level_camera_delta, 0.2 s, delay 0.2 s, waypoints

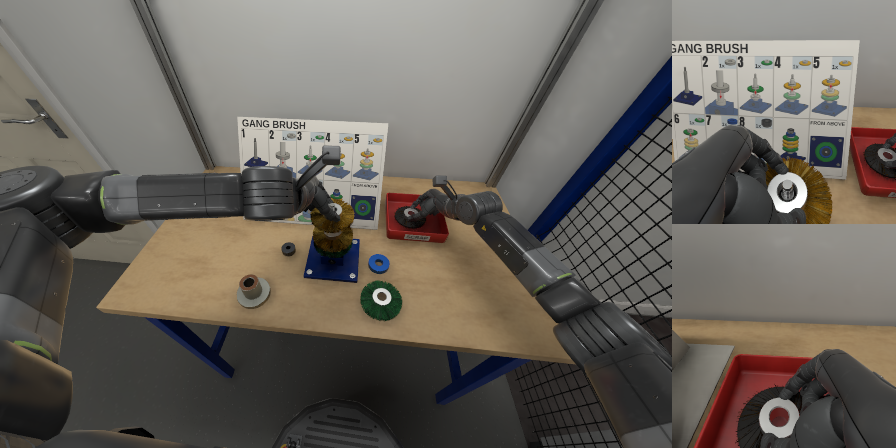R 233 540 556, -56 80 19, 32 0 95, 23, tips 16 20 124, 15 71 125, 6 45 63, -10 43 56, -22 42 51. L -10 385 407, 53 83 16, 29 0 -96, 23, tips 15 -21 124, 15 -73 125, 7 -45 62, -10 -43 56, -22 -42 51. Base. Head 7 46. Camera 575, 0 73 68, 100 0 0

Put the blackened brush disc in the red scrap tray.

R499504500500499500485t502523494i503477494m500500500r500499500l500500500 L500523499500498500485t502477494i502522494m500500500r500501500l501501500 B500500500
